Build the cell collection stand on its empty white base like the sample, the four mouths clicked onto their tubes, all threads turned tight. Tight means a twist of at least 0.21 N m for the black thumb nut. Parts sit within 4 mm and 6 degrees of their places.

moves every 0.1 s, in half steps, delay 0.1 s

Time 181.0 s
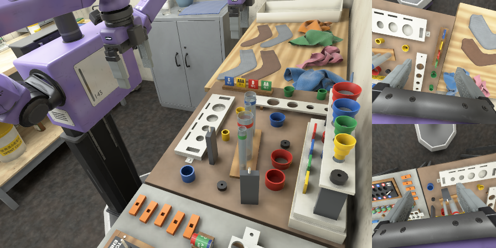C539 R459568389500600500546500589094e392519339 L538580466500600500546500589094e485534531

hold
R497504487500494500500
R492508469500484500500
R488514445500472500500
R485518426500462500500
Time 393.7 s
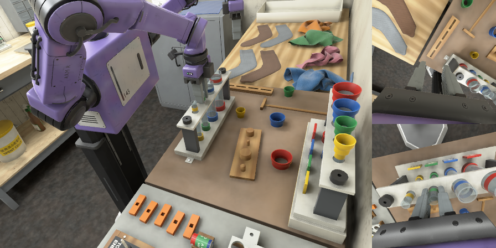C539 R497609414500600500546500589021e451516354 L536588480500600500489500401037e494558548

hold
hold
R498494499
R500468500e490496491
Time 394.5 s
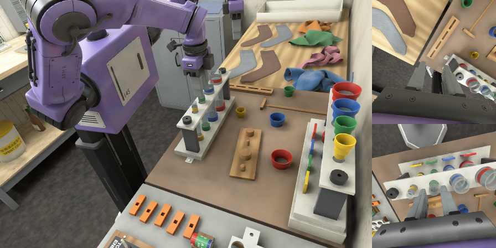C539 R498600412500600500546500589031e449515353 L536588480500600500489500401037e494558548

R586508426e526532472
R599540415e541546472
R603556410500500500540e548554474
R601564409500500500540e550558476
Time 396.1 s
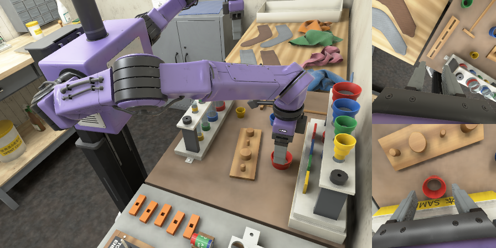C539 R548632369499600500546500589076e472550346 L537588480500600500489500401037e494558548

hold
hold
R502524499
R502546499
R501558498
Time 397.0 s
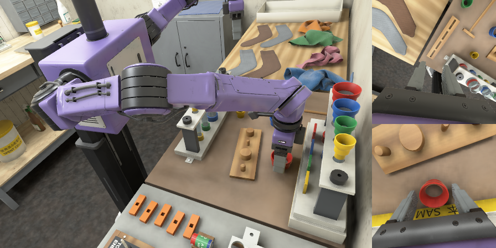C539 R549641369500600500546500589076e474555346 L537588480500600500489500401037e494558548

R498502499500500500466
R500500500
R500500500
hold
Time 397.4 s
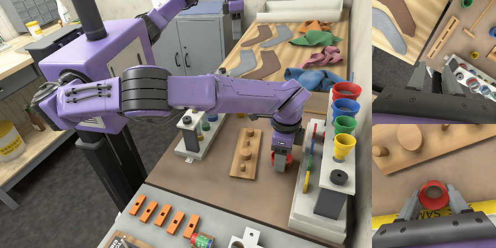C539 R549642369500600500546500589057e474556346 L536588480500600500489500401037e494558548

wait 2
R497470503500498500500
R493442512500496500500
R479420540500492500500
R465416569500486500500
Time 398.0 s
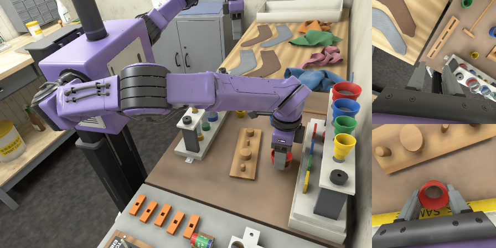C539 R548638370500600500545500589057e474553346 L537588480500600501489500401037e494558548

R452420595500480500500e478438511
R444422607500478500500
R443426613502476501500
R441426613501476502500
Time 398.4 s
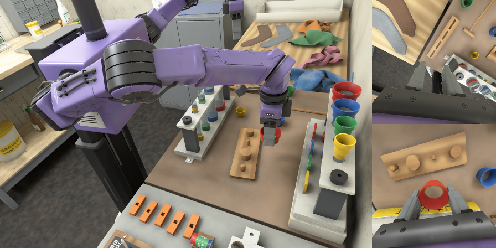C539 R542625383501600500537500593057e470543348 L536588480500600500489500401037e494558548

R440426614499476502500
R440426614499476502500e485454540
R440426616500476500500e487458542
R440426614502476501500e486462544
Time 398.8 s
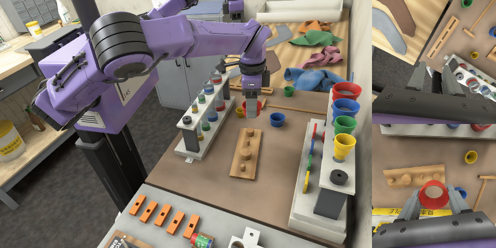C539 R532613401500600500524500597057e467534354 L536588480500600501489501401037e494558548

R440426614500476500500e487464550
R440426614499476502500
R440426614499476502500
R443430611501476502500
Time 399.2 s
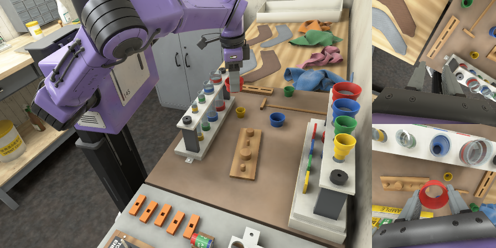C539 R523601420500600500510500599055e465528362 L536588480500600501489501401037e494558548

R449440598502480501500
R457458582502484501500
R470486558500488500500e500498531
R480516536500492500500
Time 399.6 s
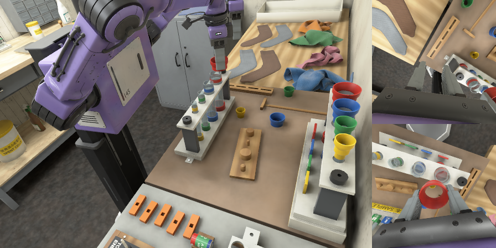C539 R514591437500600500498500600055e463523371 L536588480500600501489500401037e494558548

R491532516
R497536505
R498526499
R498514499
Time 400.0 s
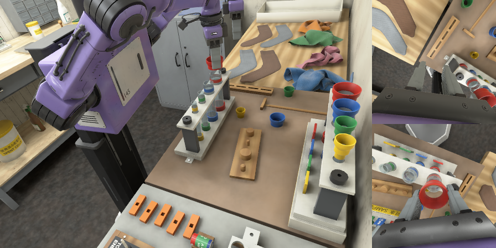C539 R512594441500600500495500600055e464525374 L537588480500600500489500401037e494558548

hold
hold
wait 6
R500502500
R500504500
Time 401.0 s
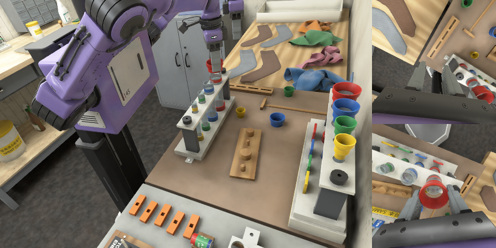C539 R512596441500600500495500600055e464525374 L536588480500600500489500401037e494558548

R498508499502500501500
R498510499
R498510499
R500512500
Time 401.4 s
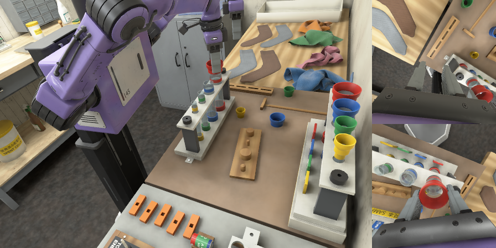C539 R511597441500600501495499600055e465525373 L536588480500600500489500401037e494558548

R500512500
R500512500
R500512500
R500512500
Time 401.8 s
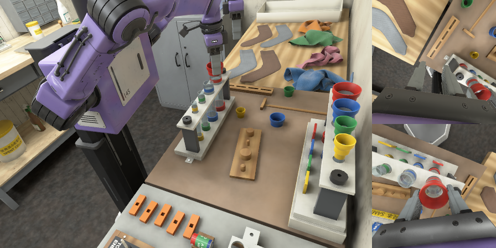C539 R511599441500600501495499600055e465526373 L536588480500600500489500401037e494558548

R500512500
R500512500
R500512500
R498514499
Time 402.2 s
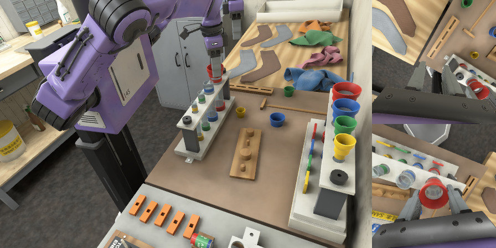C539 R512601442500600501495499600055e466526374 L536588480500600500489500401037e494558548

R498512499
R498514499
R500516500
R500520500
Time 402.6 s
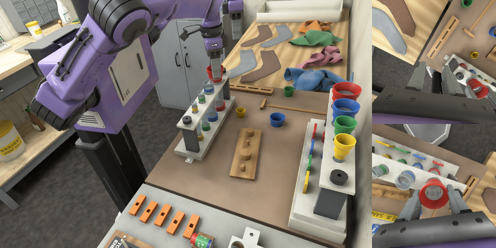C539 R511602441500600501495499600055e466526374 L536588480500600500489500401037e494558548

R500522500
R500524500
R500528500e511514497
R500530500
R500530500
